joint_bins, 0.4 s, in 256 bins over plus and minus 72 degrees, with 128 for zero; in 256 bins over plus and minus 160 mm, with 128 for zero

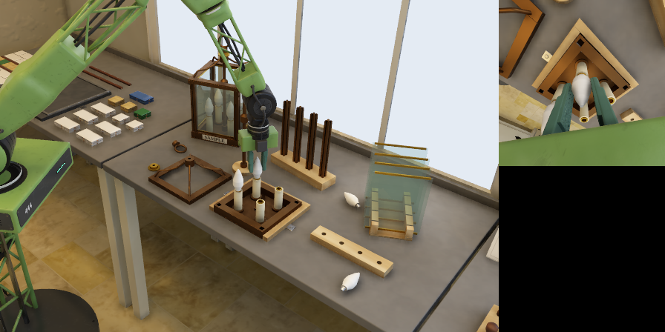R joints -20 43 111 0 26 -94, 766 254 110, 0 0 -100, 91 41 0, 30. Torso joints 678. Base. Camera 919 -1129 1029, -11 83 -54, 99 14 2

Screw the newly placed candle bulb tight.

128 128 128 129 127 187 62 128 128 128 128
